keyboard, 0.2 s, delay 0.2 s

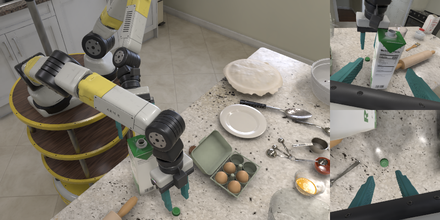R 34 711 351, 13 98 -17, 80 0 60, 50. L -85 621 533, 19 43 -88, -98 0 -21, 100. Camera 801, 0 70 71, 100 0 0

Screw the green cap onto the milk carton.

R> f6
